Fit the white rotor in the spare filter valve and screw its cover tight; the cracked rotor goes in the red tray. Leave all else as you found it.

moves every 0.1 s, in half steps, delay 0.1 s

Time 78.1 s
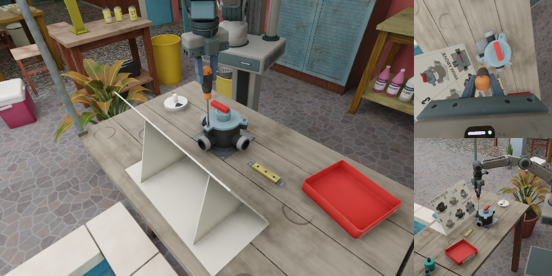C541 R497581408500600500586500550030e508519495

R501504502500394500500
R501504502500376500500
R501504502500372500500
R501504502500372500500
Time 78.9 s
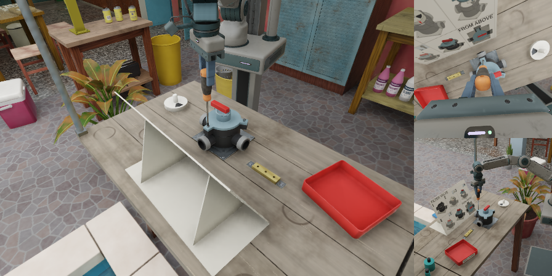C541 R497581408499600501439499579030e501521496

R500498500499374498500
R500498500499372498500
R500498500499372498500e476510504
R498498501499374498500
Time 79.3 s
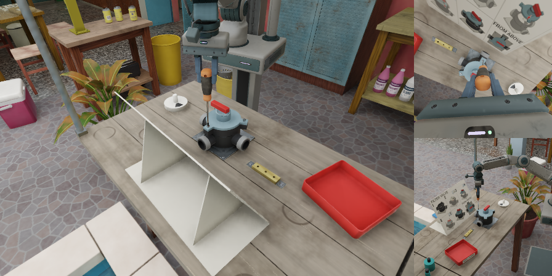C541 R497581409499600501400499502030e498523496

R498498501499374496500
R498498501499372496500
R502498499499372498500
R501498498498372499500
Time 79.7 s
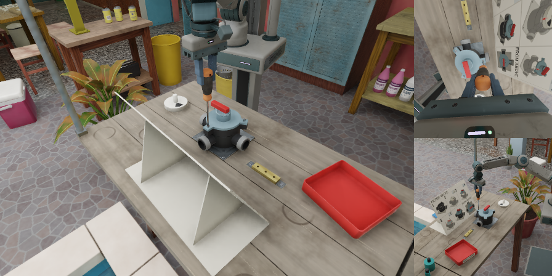C541 R496581409499600501436500423030e495525496

R501498498499372498500
R499496498499374498500e483516499
R501498498499374498500
R499498498499374496500
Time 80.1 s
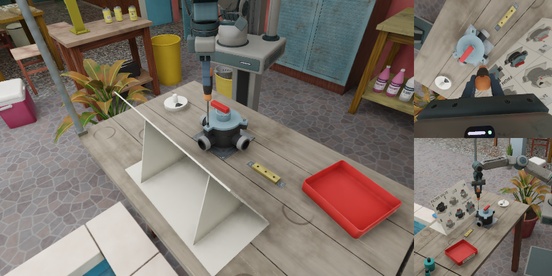C541 R496581408499600501519501402030e493528496

R499496498499384496500
R499482498498442499500
R500468500498510501500
R499462502500572500500
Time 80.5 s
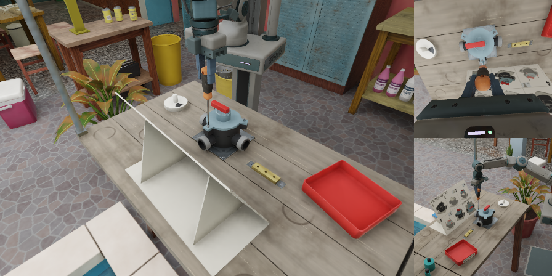C541 R496578408500600500558500419030e492528496

R499470502500608500500
R499482502500624500500e511490501
R501492504500626500500e507492502
R501498504500626500500e506492500
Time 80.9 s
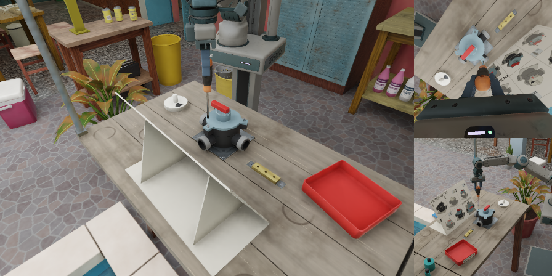C541 R496574408500600500482500402030e495525496

R501498502500626500500
R502498501500628500500
R502498501500628500500
R502500501500628500500
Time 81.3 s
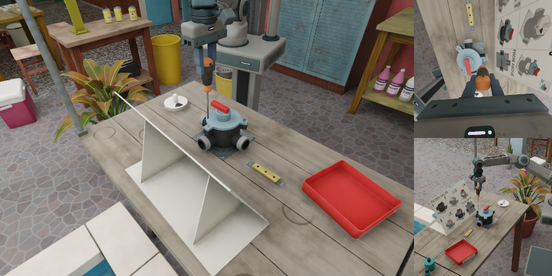C541 R496574409500600500412500453030e497523496

R502498501500626500500
R501498502500626500500e510494497
R502498499500628500500
R502500499500628500500
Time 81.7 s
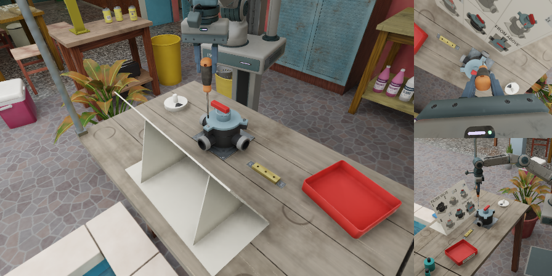C541 R497574409500600500404500528030e500521497

R502498499500628500500
R502498499500626500500
R499498498500626500500
R498500499500628500500e510500497
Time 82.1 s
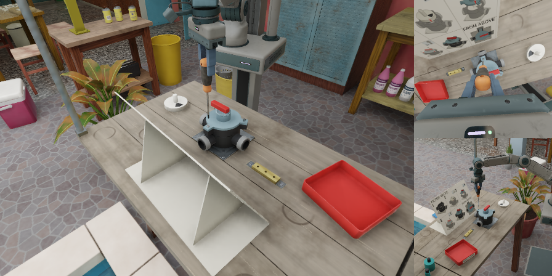C541 R497574408500600500462500593030e503520496

R498498499500628500500
R498500499500626500500
R499498498501616502500
R500498500501576502500
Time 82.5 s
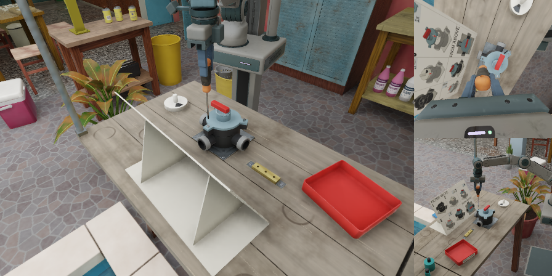C541 R497574408500600500556500583030e506520495

R500498500500534500500
hold
hold
R499512502500532500500
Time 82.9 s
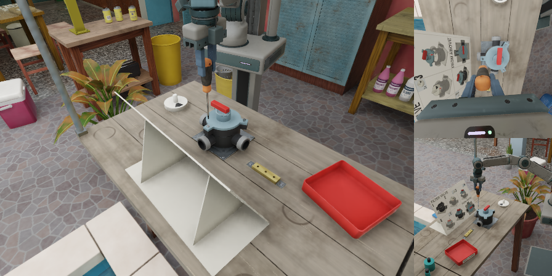C541 R497574408500600500568500573030e507520495

R499524502501560502500
R498526501501562502500
R500520500500540500500
R500518500500506500500
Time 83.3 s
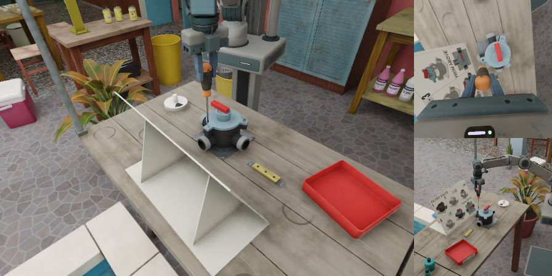C541 R497579408500600500590500544030e508520495

R499514502500472500500e487500504
R501508502500430500500
R501502502499396498500
R502500501499376498500
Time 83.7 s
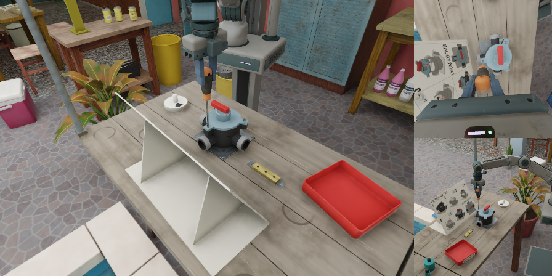C541 R497581408500600500564500577030e505520495

R502500501499374498500
R501500502499374498500
R501500502499372498500e476508504
R500498500499372498500
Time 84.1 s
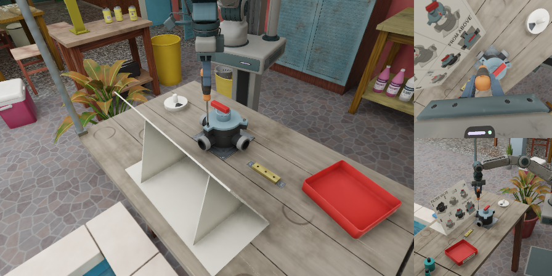C541 R497581408499600500480500598030e502521496

R500498500499372498500
R500498500499374498500
R500498500499374498500
R500498500499372498500
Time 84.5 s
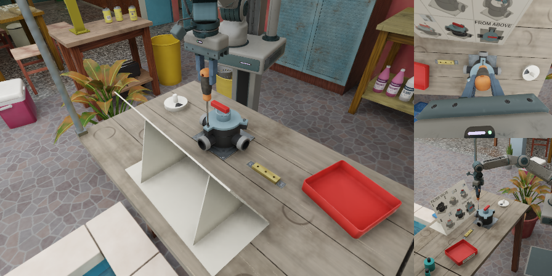C541 R497581408499600501417499555030e499522496

R500498500499372498500e479510506
R500498500498372499500
R498498501499374498500
R499498498499374498500
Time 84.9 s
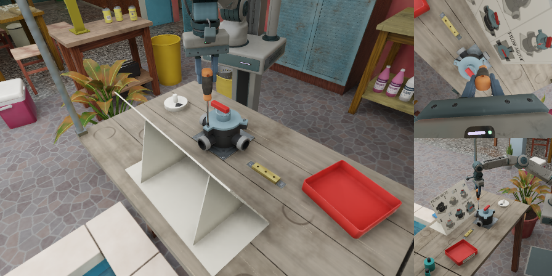C541 R496581409499600501409500459030e495525496

R499498498499372498500
R499498498499372498500
R499498498499372496500e482516501
R500498500497374497500
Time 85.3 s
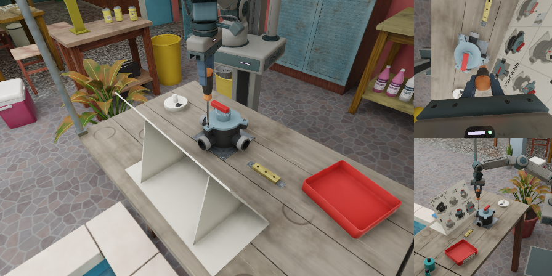C541 R496581408499600501464501407030e494526496

R500498500498374499500
R501498498498374499500
R501496498499384498500
R501482498499442498500
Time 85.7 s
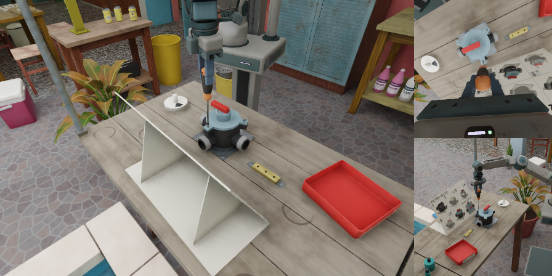C541 R496581408499600500550500413030e491528496

R500468500499510498500
R499462502500572500500e514492498
R499468502500608500500e514490498
R499482502500624500500e511486501
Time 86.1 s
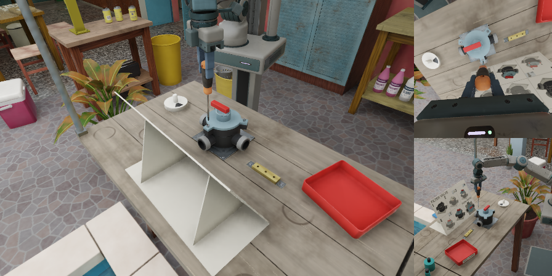C541 R496575408500600500526500403030e493528496

R499492502500626500500e511486501
R501498504501626502500e509490502
R502500501500626500500
R502498501500626500500
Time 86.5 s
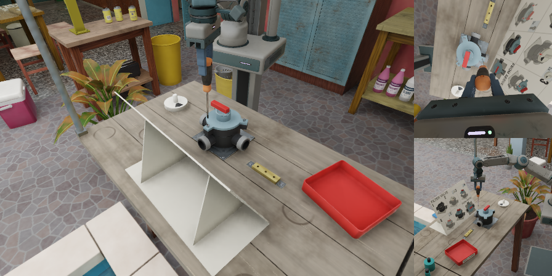C541 R496574408500600500450500413030e495526496

R501498502500628500500
R502498501502628499500
R502500501500628500500
R502498499500626500500
